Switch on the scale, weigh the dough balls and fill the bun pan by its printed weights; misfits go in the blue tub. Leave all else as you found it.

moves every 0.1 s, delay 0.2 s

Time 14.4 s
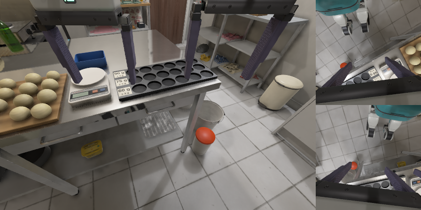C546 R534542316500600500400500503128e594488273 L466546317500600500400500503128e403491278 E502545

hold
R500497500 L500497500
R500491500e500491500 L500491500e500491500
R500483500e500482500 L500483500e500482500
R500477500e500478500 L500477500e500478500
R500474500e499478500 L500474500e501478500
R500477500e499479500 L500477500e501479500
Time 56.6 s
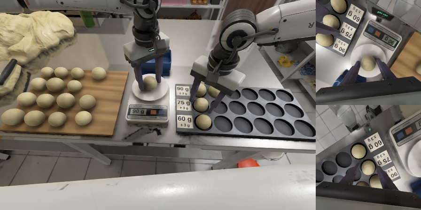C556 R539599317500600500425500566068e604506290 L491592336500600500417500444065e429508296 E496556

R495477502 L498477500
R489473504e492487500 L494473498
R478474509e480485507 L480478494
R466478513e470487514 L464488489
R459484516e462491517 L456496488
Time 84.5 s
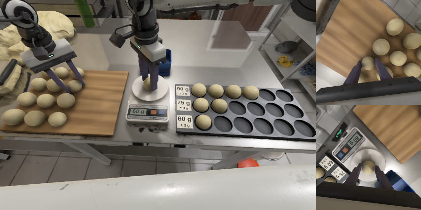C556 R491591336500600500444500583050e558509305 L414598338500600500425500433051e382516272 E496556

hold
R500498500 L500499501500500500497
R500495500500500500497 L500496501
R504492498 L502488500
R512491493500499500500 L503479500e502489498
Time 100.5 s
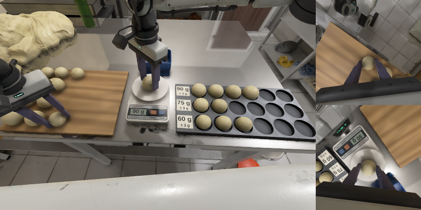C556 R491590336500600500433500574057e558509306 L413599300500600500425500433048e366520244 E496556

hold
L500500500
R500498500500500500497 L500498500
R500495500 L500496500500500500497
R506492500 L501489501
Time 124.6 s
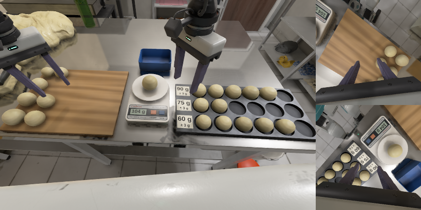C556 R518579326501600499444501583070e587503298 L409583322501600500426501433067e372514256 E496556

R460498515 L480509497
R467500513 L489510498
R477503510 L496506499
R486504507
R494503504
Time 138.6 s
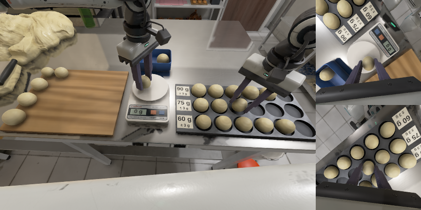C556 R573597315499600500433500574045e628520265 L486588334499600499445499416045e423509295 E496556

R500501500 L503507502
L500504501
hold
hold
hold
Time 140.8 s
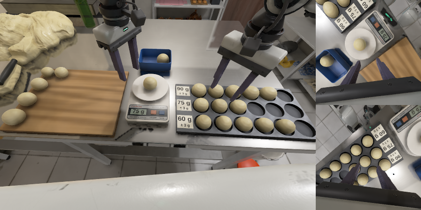C556 R551584321500600500433501574064e614508281 L470581341500600500445500416061e414506291 E496556

R448495513 L451503511
R449495513 L452503511
R449495513 L452503511e483503491
R449495514 L451503511
R451496513 L452502511
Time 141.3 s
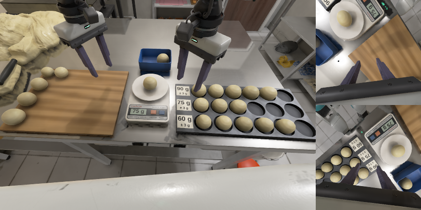C556 R522581328500600499433501574064e589503297 L443582347501600500445500416061e399510285 E496556

R456497512 L452504511
R463498510 L452503512
R472501508 L453503511
R481504506 L456503510
R490504503 L460503509
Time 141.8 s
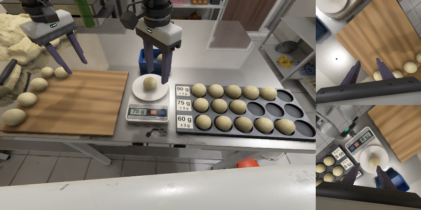C556 R498579334500600499433501574064e564504304 L418584352501600500445500416061e392514282 E496556

R496502501 L467504507
L476505506
L484506504
L491505502
L496502501
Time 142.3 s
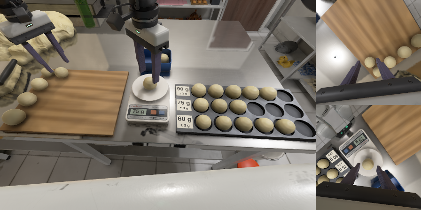C556 R491580336500600500433500574064e559506305 L395587357501600500445500416061e392518282 E496556

hold
hold
hold
R500508500500500500497 L499509501500500500497
R500517500e499503501 L499518501
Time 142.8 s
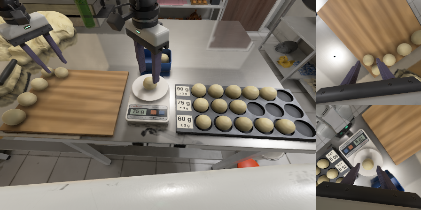C556 R491580336500600500433500574064e559506305 L393588357500600500445500416061e392519283 E496556

R500520500e499506502 L499521501
R500517499e500507502 L499518500
R501514499500500500497 L500514500500500500497
R501509501 L500509500e501500500
R500505501 L500505500
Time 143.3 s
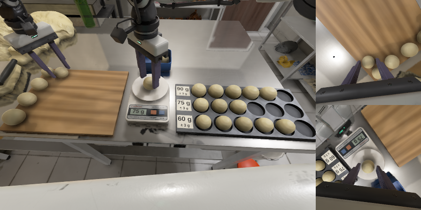C556 R491588336500600500433500574061e558508305 L392596358500600500445500416058e392523283 E496556

hold
hold
hold
R500499500500500500497 L500500500500500500497
hold
hold
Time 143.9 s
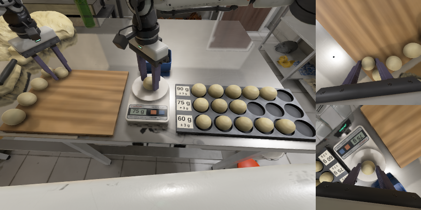C556 R491590336500600500433500574058e558510306 L392599358500600500445500416055e392523284 E496556

L500500500500500500497
hold
R500500500501500500497 L500500500500500500497
hold
R500500500500500500497
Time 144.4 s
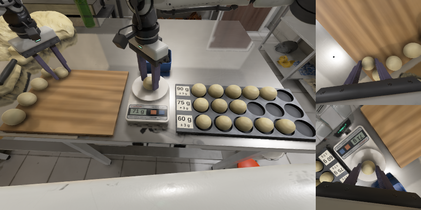C556 R491590336500600500433500574055e558509306 L392599358500600500445500416049e392523284 E496556

R500499500 L500498500
R500496499 L500495500500500500497
R505492498500500500497 L502488500
R515490497 L504479499
R527492494 L514476497
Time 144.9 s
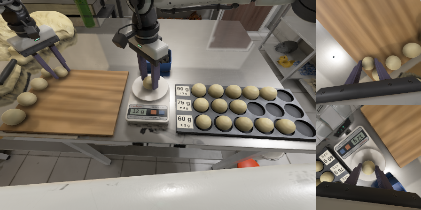C556 R491589336500600500433500574051e559509305 L392597358500600499445500416046e392523283 E496556

R538496492500500500497 L528479494500500501497
R546498490 L540485491
R550499489 L546493489500500500500
R551500489e546497484 L549498489
R551500489499500499497e544497481 L550500489500500499497
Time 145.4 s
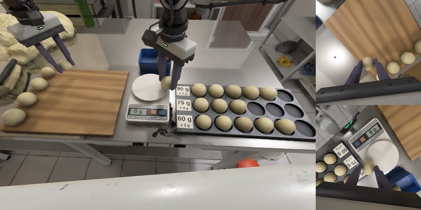C556 R510586332499600501433499574049e576506303 L407587355499600500445499416044e392516282 E496556

R551499488e544501478 L551500488
R551499488e544504475 L551500488
R551500489e541506473 L550501489
R551500489e540508470 L550501489
R551500489499500499497e537510468 L550501488
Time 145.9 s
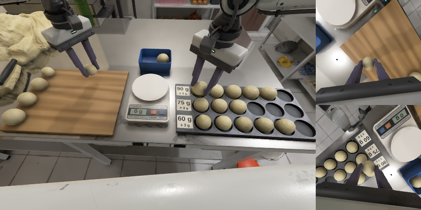C556 R536586326500600501433499574047e602506291 L432587349499600500445500416043e396513284 E496556

R550499489e534513467 L550500488500500499497
R551499489e532514464 L550500488
R551499489e529517463 L551500488
R549501489e525520464 L549500489
R547504490e520519466 L545501490
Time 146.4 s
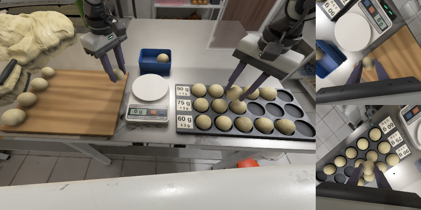C556 R568586319500600500433499574046e623513272 L463588342500600500445500416042e408510290 E496556

R540510491e515518471 L540501491
R529517494e510515479 L536502492
R518521496e506510487 L529504493
R508521499 L522505495
R502518500 L515506497
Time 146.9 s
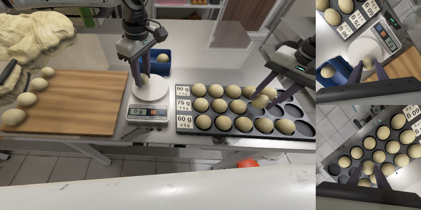C556 R589592315500600500433500574045e633523255 L486588337500600500445500416041e423509295 E496556

R500513500 L507508499
R500507500 L501506500
hold
hold
L500500499
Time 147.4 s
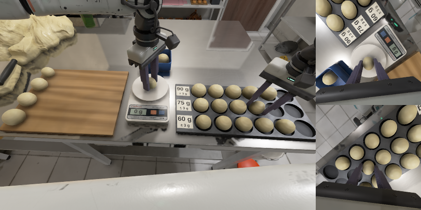C556 R590599314500600500433500574045e634525254 L491592336500600500445500416041e429511296 E496556

hold
R500500500501500500516 L500500500500500500523
hold
hold
hold
hold
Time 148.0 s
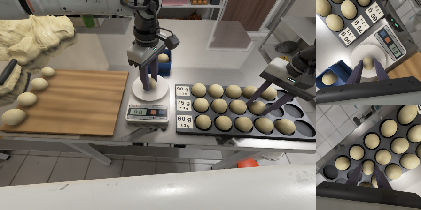C556 R590599315500600501433500574047e634526254 L491592336500600500445500416041e429511296 E496556

hold
R500496500 L500496500
R500489500 L500489500
R497480501 L495482500
R491474502 L486477501
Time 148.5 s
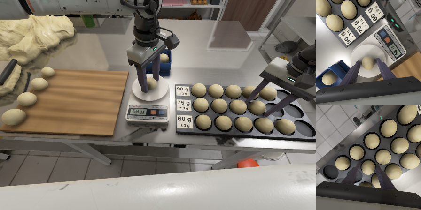C556 R590599315500600501433500574061e634526254 L491591336500600500445500416064e429511296 E496556

R479474504 L474480502
R465478507 L461488502e470491490
R456485510499500500500e482474533 L453496502e465495488
R452492511e477475536 L450500502e464500487
R451496511e474479536 L449502502
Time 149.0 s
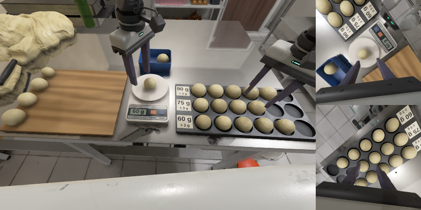C556 R583587316500600501433500574061e630520260 L483582336500600500445500416064e419506293 E496556

R450497511e471482535 L449502502
R450497511e468485534 L450502503
R451496511e466487531 L450502503
R451496511e464488529 L449501502
R450496511e462490527 L449502502
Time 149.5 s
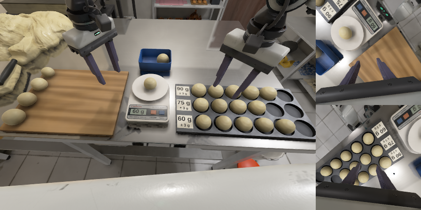C556 R553583323501600500433501574061e614508281 L452582337501600500445501416064e399507284 E496556

R450496512e460493525 L450502503
R451497511e459495522 L450502502
R451497511e458496519 L450501502
R451497511e458498516 L449502502
R452496511e457501514 L449502502
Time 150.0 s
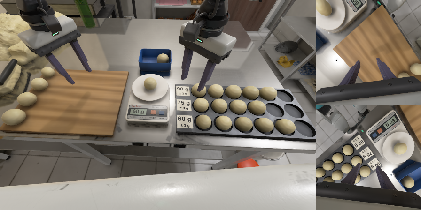C556 R525581329501600500433501574061e591503296 L424583338501600500445500416064e385511274 E496556

R454497510e457501511 L450502502
R459498509 L452502502500500501500
R466500508501500501500 L453502502
R474502506 L459503503
R482504505 L466504502
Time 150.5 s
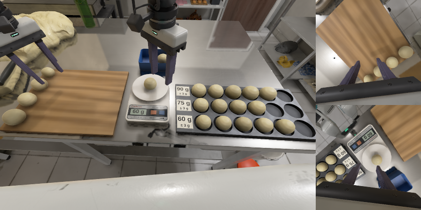C556 R500580334501600500433501574061e567503303 L396584339501600500445500416064e378514266 E496556

R490504503 L474504501
L483505501
L490505501
L496503500
hold
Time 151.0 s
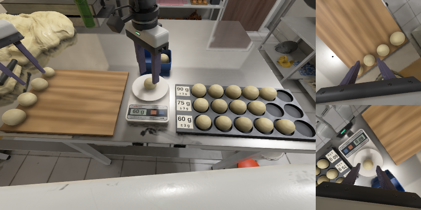C556 R491581336500600500433500574061e558505304 L379586340501600500445500416064e376517265 E496556

hold
hold
R500508500500500500497 L500509501500500500497
R500516500 L500518500
R500518500 L500522500
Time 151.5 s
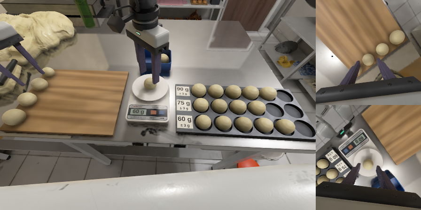C556 R491581336500600500433500575061e558505304 L377587340500600500445500416064e376518265 E496556

R500516499 L500520500
R500513500500500500497 L500515500500500500497
R500509500 L500510500
R500504500 L500505500
R500501500
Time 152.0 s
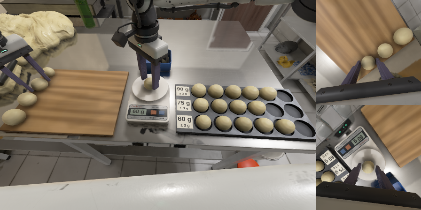C556 R491589336500600500433500575056e558509306 L377597340500600500445500416058e376522266 E496556

L500500500
hold
R500500500500500500497 L500500500500500500497
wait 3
L500500500500500500497
hold
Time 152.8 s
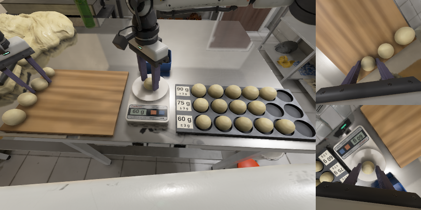C556 R491591336500600500433500575056e558510306 L377599340500600500445500416056e376522266 E496556

L500500500500500500497
hold
R500500500500500500497
hold
R500500500500500500497 L500500500500500500497
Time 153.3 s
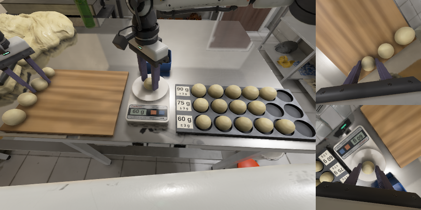C556 R491591336500600500433500575053e558510306 L377599340500600500445500416051e376522266 E496556

hold
L500499500
R500497500500500500497 L500497500
R502493499 L501492500500500500497
R510491497 L503483500
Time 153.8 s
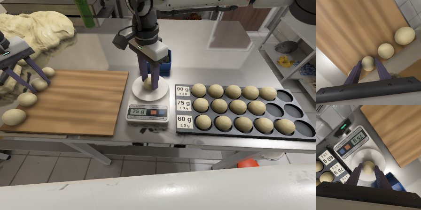C556 R491591336500600500433500575048e558510306 L377599340500600500445500416049e376522266 E496556

R520491494500500500497 L507476500
R533493490e533489493 L521475499e502486500
R542497487e542489490 L535479498500500500497e504485501
R547499485 L544487498
R550500484500500500497 L549496498
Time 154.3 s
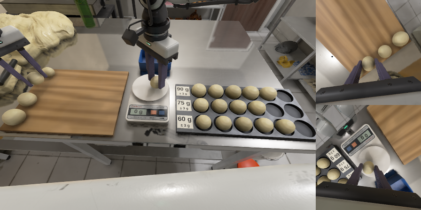C556 R500587333500600500433500575045e568506304 L382589340500600500445500416047e376518265 E496556

R550500484 L552500498
R550499484 L553500498
R551500484e544501475 L552501497
R551500484499500499500 L552501497500500499497
R551499484499500499497 L552501498e519492517
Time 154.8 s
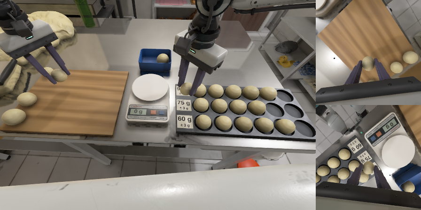C556 R527586325499600501433499575043e595504295 L409586339499600500445500416046e381514270 E496556

R551499484 L552501498
R551500484 L552500498
R550500484 L552501497
R550500485 L552501498
R551500485e527521458 L552501498e532495519
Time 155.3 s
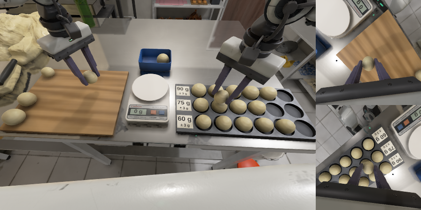C556 R555586316499600501433499574042e619510276 L438587338500600500446500416045e392510280 E496556

R551499484e523523456 L552501498e534495518
R551499484 L551501498e535498517
R551500485 L549501498e535500515
R552500485 L545501498e534500512
R552499484 L540501498
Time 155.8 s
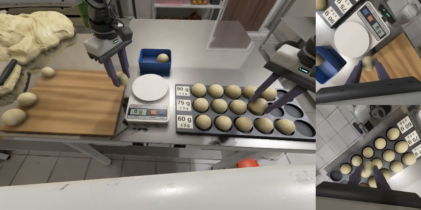C556 R583586307499600501433499574041e634524251 L467588337499600500445499416044e410509290 E496556

R551500484 L534502498
R549502485 L527504499
R546506487 L520506500
R536513490e498509480 L511507500
R526519493e498502484 L503507500
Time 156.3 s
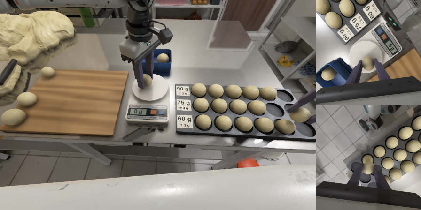C556 R608586299499600501433498574041e637541231 L487588336500600500445500416044e426510296 E496556

R515521496e499499488 L500505500
R505521498e499500494
R501516500
R501510501
hold
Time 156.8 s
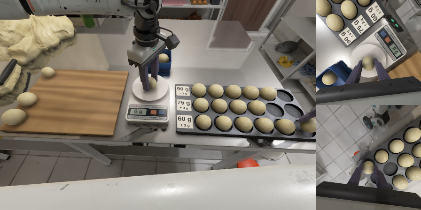C556 R622597295500600500433500574041e636544222 L491592336500600500445500416044e429511297 E496556

R500501500
hold
hold
R500500500500500500523 L500500500500500500519
hold
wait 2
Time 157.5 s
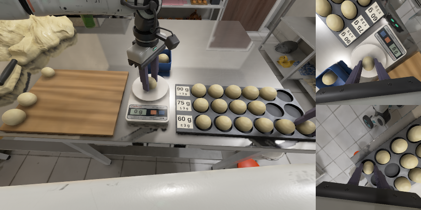C556 R623600295500600500433500575041e636544222 L491592336500600500445500416044e429511296 E496556

hold
hold
R500496500 L500496500
R499488500 L500488500
R496480501 L496480499
